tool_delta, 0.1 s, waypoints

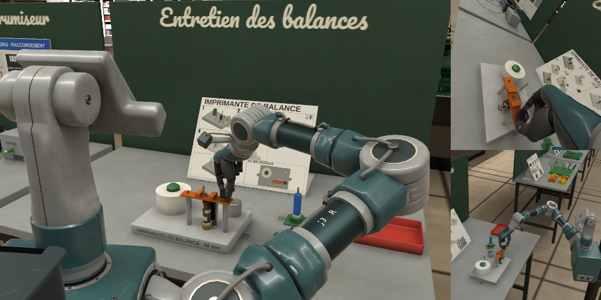R -2 424 907, 0 100 1, -41 -1 91, 13, tips 16 27 124, 15 66 125, 6 44 65, -10 40 58, -21 40 53. Base. Camera 572, 0 33 94, 100 0 0

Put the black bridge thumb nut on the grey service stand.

R501500499500501547504t500496500i501502500m500500502r500499502l501499501 B500500500
